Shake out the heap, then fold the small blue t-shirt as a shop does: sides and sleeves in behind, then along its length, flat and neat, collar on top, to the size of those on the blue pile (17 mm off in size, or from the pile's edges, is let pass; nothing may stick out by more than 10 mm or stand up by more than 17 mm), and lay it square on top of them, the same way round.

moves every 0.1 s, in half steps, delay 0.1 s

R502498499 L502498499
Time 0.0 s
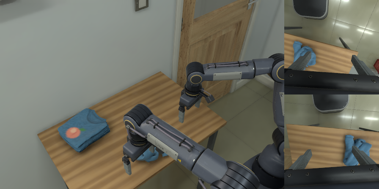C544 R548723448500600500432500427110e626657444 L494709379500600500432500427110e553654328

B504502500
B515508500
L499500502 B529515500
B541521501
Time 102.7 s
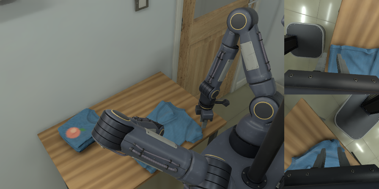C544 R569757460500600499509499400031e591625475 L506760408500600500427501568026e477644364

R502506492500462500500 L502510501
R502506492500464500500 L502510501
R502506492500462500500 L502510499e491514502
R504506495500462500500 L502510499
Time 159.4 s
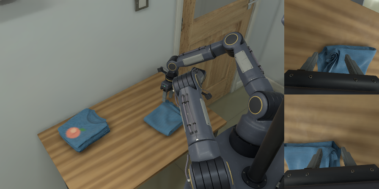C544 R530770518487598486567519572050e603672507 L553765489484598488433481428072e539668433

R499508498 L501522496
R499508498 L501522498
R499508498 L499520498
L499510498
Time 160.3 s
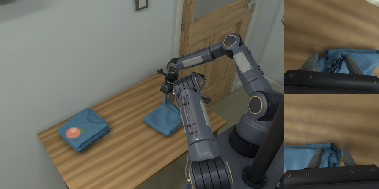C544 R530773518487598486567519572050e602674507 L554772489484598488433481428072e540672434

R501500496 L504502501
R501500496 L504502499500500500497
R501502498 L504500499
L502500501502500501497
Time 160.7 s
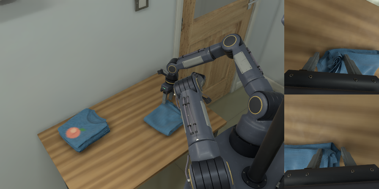C544 R530773518487598486567519572050e602675507 L554773490484598488433481428066e541674434

R499502498 L502502501
L502502501500500500497
R501500496 L502502501
R501500498 L504502501500500500497
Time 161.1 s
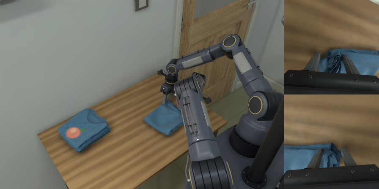C544 R530774518487598486567519572050e602675507 L555773491484598488433481428060e541675434

R501502498
L502500501500500500497
hold
L502500499
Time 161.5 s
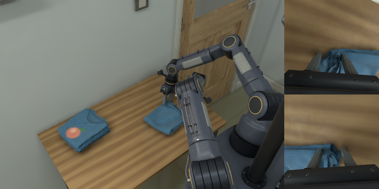C544 R530775518487598486567519572050e602675507 L555774491484598488433480428054e542676435

hold
hold
hold
L499498498502500501497
hold
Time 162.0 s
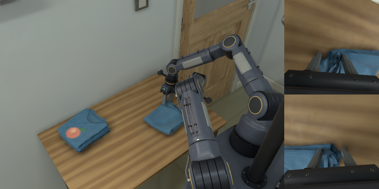C544 R530775518487598486567519572050e602675507 L555774491484598488433481428054e542676435

hold
hold
hold
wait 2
R501502498 L501502496
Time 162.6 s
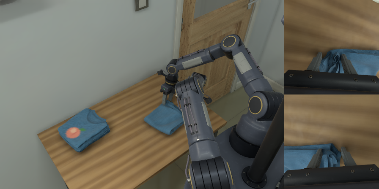C544 R530775518487598486567519572050e602675507 L555774491484598489433481428052e542676435

R501504498 L501504496
R501506498 L501506498
R501504498 L501504498
R501506496 L501506498
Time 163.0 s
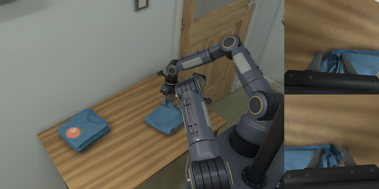C544 R530776518487598486567519572050e602676507 L555775491484598489433481428052e542676435

R501506496 L499506498501500498500
hold
hold
hold
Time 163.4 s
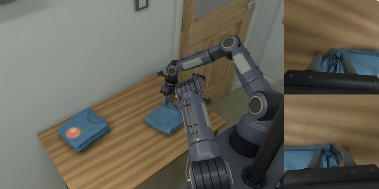C544 R530776518487598487567518572050e601676507 L555776491485598489433481428052e542677435

hold
R499504496498500501497 L499502496497500503497
L498502493492500508500
R498504493497500503500 L498502493492500506496
R496502493497500503497 L496504493495500505500
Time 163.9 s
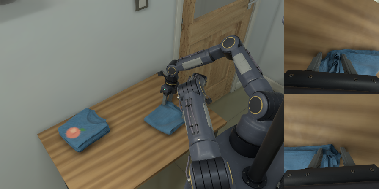C544 R530776518486598486567520572047e602677507 L555775491481597485434476429048e545679435

R496504491496500505500 L496504493497500503497
R494504490495500505497 L496504493496500505500
L496504493495500505497
R492504490495500505497 L494504490495502505500
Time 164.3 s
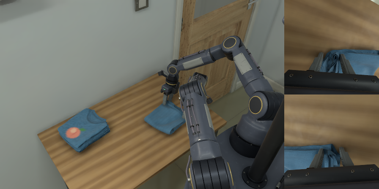C544 R530776518485598484567522571042e603677508 L555775491479596482435473429043e546681435

R493504488494500507500 L494504490495502505497
R492504490494500507497 L492504490494500507500
R491504487494500507500 L494504490494500507497
R492504490495500505497 L492504490495500505500
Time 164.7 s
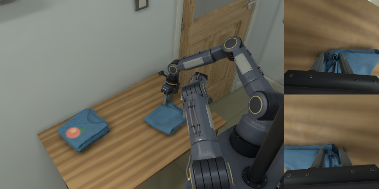C544 R530776518482597482566526570038e604679508 L554775490476595480435469430038e548683436

R491504487494500507500 L494504490495500505497
R492504490494500507497 L494504490494500507500
L496504493495500505497
R496504493497500503497
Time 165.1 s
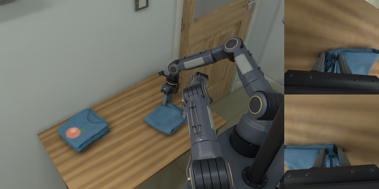C544 R529776517480596479566529570032e605680508 L554775490474594477436465431032e549684436

L496504493499500502497
hold
hold
hold
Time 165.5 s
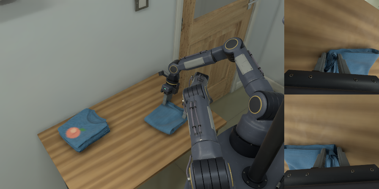C544 R529776517480596479565530570030e605680508 L554775489474594477436465431030e550685436

hold
R496504493498500501497 L496502493498502501497
R494502492497500503496 L496500493497502503496
R494502490495500505508 L496500493495500505500
R496502493495500505497 L498500493495500505497
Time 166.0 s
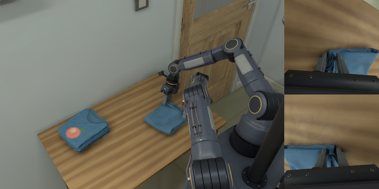C544 R528776516479595477565531569026e605680508 L553775489472593476436463432026e550685436

R496502493495500505500 L498500493495500505500
R496502491494500507500 L498498493495500505497
R496502493494500507500 L495500495495500505500
R496502493494500507497 L497500495494500507497
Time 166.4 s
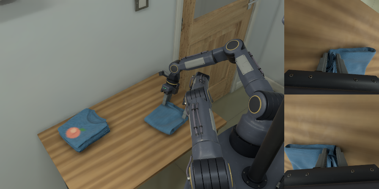C544 R528776516475593474564536568023e607682509 L553775488469591472438458434022e553689436

R496502493494500507500 L497500495494500507500
R496500493494500507497 L496500493492500506497
R494502492492500508500 L490500491492498508500
R496500493492500508497e513528504 L494496490493500509497
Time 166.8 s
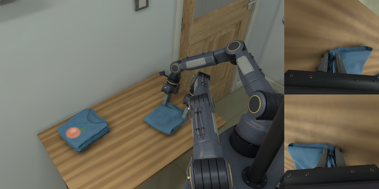C544 R527776515471591469562542566018e609685509 L552775488464587466441451436018e558700434

L502496492e524538490
R499500496499500502497 L502498494500502500497
hold
R501500498500500500497 L500498494500500500500
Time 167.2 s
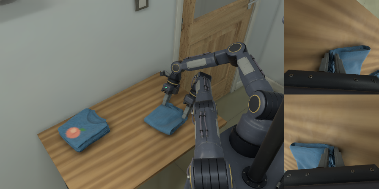C544 R527776515469589467561545565014e610687509 L552775488463586465441449437014e561703433

hold
R501500498500500500497
L501500496501500498497
L501500496501500498496
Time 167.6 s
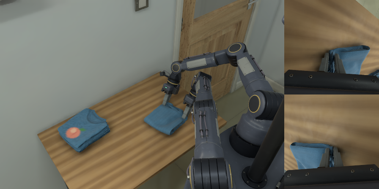C544 R527776514469589467561545565010e610688509 L552774488462586465442449437013e561703433

L499500496500500500500
hold
R500500500502500499497 L501500496500500500496
hold
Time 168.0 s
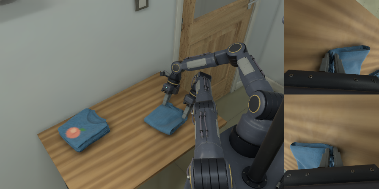C544 R527776514469589467561545565008e610688509 L552774488462586465442449437011e561705433

hold
R502502501500502500500
R502502501500502500497 L501502496500500500497
R502502501500500500504 L501502496500500500497
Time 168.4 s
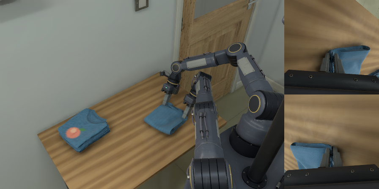C544 R527776514469589467561546565007e611688509 L552774488462586465442449437010e561706433

R502502501502500499504 L501500496501500498497
hold
L499502496501500498497
L499502496500500500497
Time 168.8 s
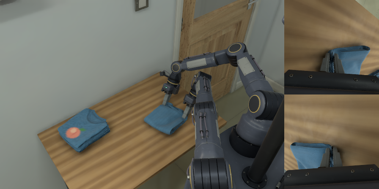C544 R527776514469589467561545565007e610688509 L552774488462586465442449437010e561705433

L501500496500500500497
L501502496500500500497
L501502496501500498497
L501502496501500498497
hold
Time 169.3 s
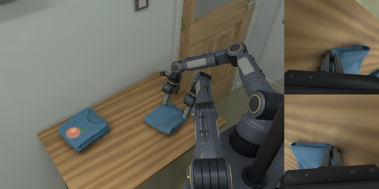C544 R527776514469589467561545565007e610688509 L552774488463586465442449437010e561706433

R501498498 L499498498e493476504
R499488496503500497500 L499492498503500497500e484432512
R497480495 L497486495506500493497e476406512
R495476495505500497500 L498480493508500492497e475410508
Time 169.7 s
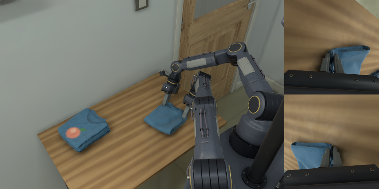C544 R527774514470590468561544566007e610686509 L551773487464587466441451436010e559694435

R496474493505500497500 L496478491508500494497e477426502
R494474490505500495500 L496476491505500495500
R494472492505500495500 L494474490505500495500
R494474492505500495500 L494474490505500495500
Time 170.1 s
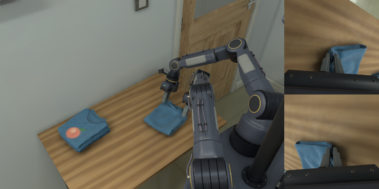C544 R525769513473592471563540567007e608680509 L550769486468590471439457434009e554679435

R494472492e497484497 L494474490504500495500
R494472490503500497500e497486497 L494474492504500495500
R494474490505500495500 L494474492505500497500
R492472490505500495500 L494472490505500497500
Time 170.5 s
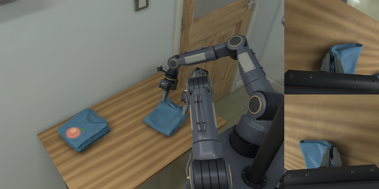C544 R524763511475593474564536568007e607675508 L549764485471592474437461433009e551670434

R492474490505500497500 L494474490504500495500
R492474490503500497500 L492476490504500495500
R491478487504500495500 L491478487505500495500
R491476487505500495500 L489478487505500495500
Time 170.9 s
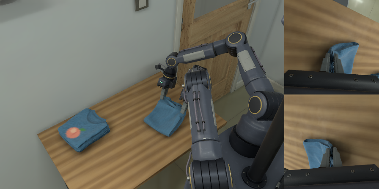C544 R522758510478595477565532569007e605670507 L548759483474594477436465432009e547662432

R491476487505500495500 L489478487505500495500
R489476487505500497500 L491478487505500495500
R489476487505500497500 L493478488505500495500
R491476487505500497500 L493478488505500495500
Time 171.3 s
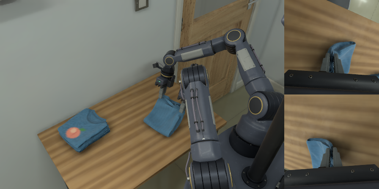C544 R520754508480596480565528570007e603667505 L546755481476595480435469431009e544657430

R492480490503500497500 L492482490505500495497
L496488493
hold
hold
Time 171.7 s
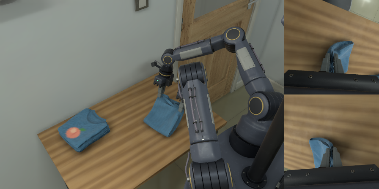C544 R519751506482597481566526571007e601664504 L545752480479596483434473430009e542651427

hold
R499498496
hold
hold
hold
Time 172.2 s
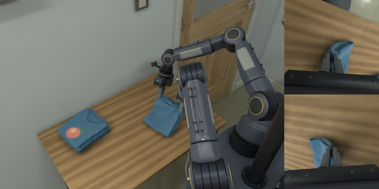C544 R519751506482597481566526571007e601664504 L545752480479596482434473430009e542651427

R492486490503500497500 L492486490503500497500
R484472481505500495500 L484474481505500495500
R478464473508500494500 L480466476508500494500
R480468474508500494500 L482468476508500494500
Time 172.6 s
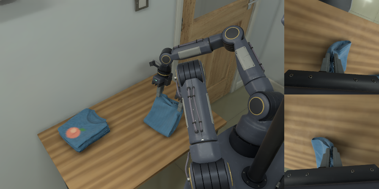C544 R516747503485598484567522571007e597660502 L542748477481597485433477429009e538645423

R482468476506500493500 L481466478508500494500
R481468478505500495500 L481468478506500493500
R481466478505500495500 L482468476507500491500
R482466476506500493500 L482468476507498491500
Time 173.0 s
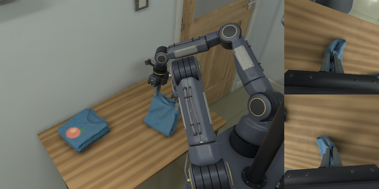C544 R512741499489599489567516572007e592655499 L538742473486599490432484428009e532637417

R482468476506500493500 L483468479505498495500
R481468478505500495500 L484470481505500495500
R482468481505500497500 L484470481505500495500
R483468479505500497500 L484468481505500495500
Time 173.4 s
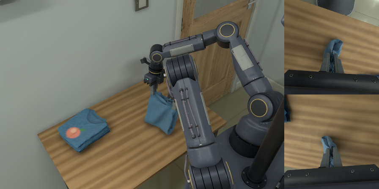C544 R509735495492599492568511573007e588653496 L535736469490599494432489427009e529633412

R485470479505500495500 L486468482505500497500
R483468479505500495500 L484468481505500497500
R483468479505500497500 L485470479504500495500
R485468479505502497500 L485470479504502495500
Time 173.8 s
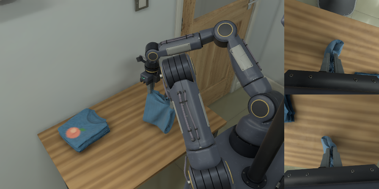C544 R505728491495600496568506573007e583649492 L531729465493600498432493427009e524626403

R492474485503512497500 L479474480503512497500
R496480491501522496500 L475480477501522496500
R500484494501526498500e495496495 L471484476501526496500
R502484494502528499500e497494495 L471484476499526498500
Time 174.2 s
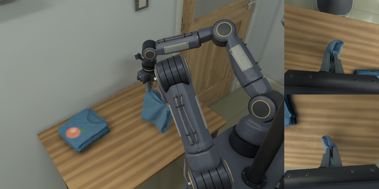C544 R503723489497600497577504564007e582646489 L526725461496600500423496436009e519623397

R504482493502528499500 L471482477499528498500
R502480492501528496500 L473482476501528498500
R502482492501528496500 L471484476501528496500
R500484492501528498500 L471482476501528496500
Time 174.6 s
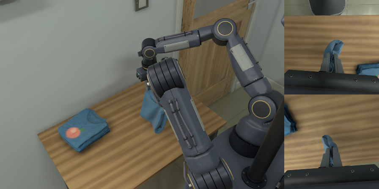C544 R504720488499600499588502547006e581644487 L520722457497600500412498453009e514621390

R502484492502528499500 L471482476499528498500
R502482492502528499500 L471482476499528498500
R502482492501528498500 L471484476499528498500
R502484492501528498500 L471484476501528498500
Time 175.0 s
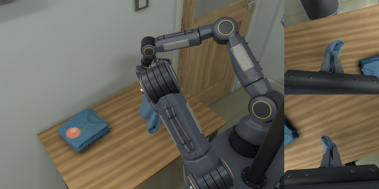C544 R504717487499600500595501530006e581641486 L514718452499600500405499470009e510621386

R503488488501528498500 L472488482499530498500e473504478
R504492485498530499500 L469492485498530499500
R505496483498530501500 L468496489498530501500
R505496481498530501500 L468496489498532501500
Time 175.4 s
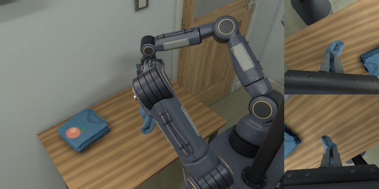C544 R504715484500600499600500506006e581638483 L507717449500600499400500493009e505621380

R505494481498530499500 L468496487496530501500
R503494480496530499500 L468496487498530501500
R503494482496532501500 L468496489498532501500
R505494483498532501500 L468494489498532501500
